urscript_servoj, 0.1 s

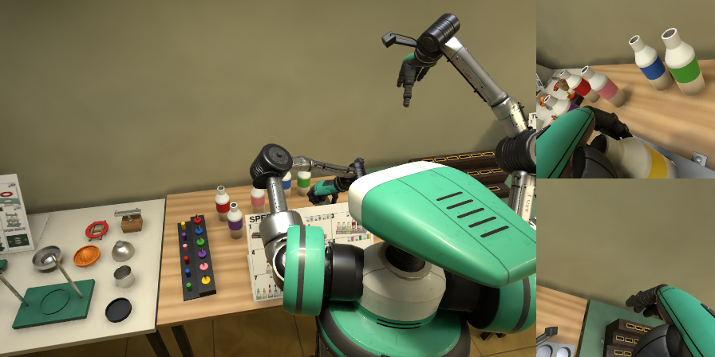R joints 137 17 -79 63 -93 106 -129, 497 -58 606, 0 0 -100, 100 -9 0, 96, tips 15 -12 123, 21 106 124, 4 106 125, -13 107 122, -28 104 102. L joints 111 20 -119 95 79 -94 141, 505 121 144, 1 1 -100, -37 -93 -1, 48, tips 16 -14 125, 24 -78 126, 7 -77 125, -10 -43 56, -22 -42 51. Torso joints 281. Base. Camera -404 235 1049, 75 7 -66, 10 -100 0
servoj([2.3892, 0.2902, -1.3759, 1.1069, -1.6290, 1.8468, -2.2593]) # right
rq_move(0) # right
set_thumb([0.015, -0.012, 0.123]) # right
set_index([0.021, 0.106, 0.124]) # right
set_middle([0.004, 0.106, 0.125]) # right
set_ring([-0.013, 0.107, 0.122]) # right
set_little([-0.028, 0.104, 0.102]) # right
servoj([1.9378, 0.3542, -2.0807, 1.6630, 1.3779, -1.6467, 2.4624]) # left
rq_move(128) # left
set_thumb([0.016, -0.014, 0.125]) # left
set_index([0.024, -0.078, 0.126]) # left
set_middle([0.007, -0.077, 0.125]) # left
set_ring([-0.010, -0.043, 0.056]) # left
set_little([-0.022, -0.042, 0.051]) # left
set_torso([0.281])
set_base([0.000, 0.000, 0.0000])

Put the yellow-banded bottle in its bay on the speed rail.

servoj([2.3890, 0.2900, -1.3762, 1.1049, -1.6293, 1.8464, -2.2611]) # right
servoj([1.9145, 0.3562, -2.1046, 1.6754, 1.3303, -1.6008, 2.4435]) # left
rq_move(166) # left
set_thumb([0.018, -0.040, 0.119]) # left
set_index([0.023, -0.064, 0.124]) # left
set_middle([0.006, -0.064, 0.122]) # left
set_ring([-0.011, -0.043, 0.056]) # left
